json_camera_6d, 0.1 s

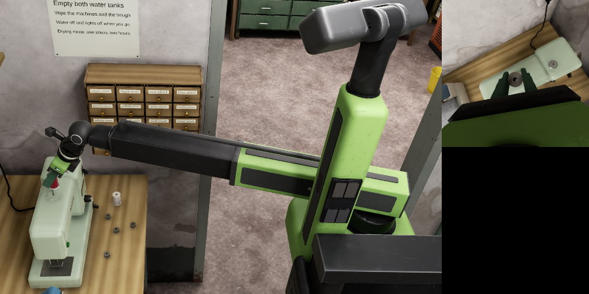R -548 104 1554, -56 57 60, 18 -62 76, 31. Camera 1470, 8 -76 -64
{"arm": {"position": [-0.548, 0.104, 1.554], "rotation": [-0.806, -0.540, -0.244, 0.184, -0.619, 0.763], "gripper": 0.031}}

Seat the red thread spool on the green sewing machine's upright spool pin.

{"arm": {"position": [-0.559, 0.100, 1.557], "rotation": [-0.799, -0.553, -0.238, 0.201, -0.618, 0.760], "gripper": 0.000}}
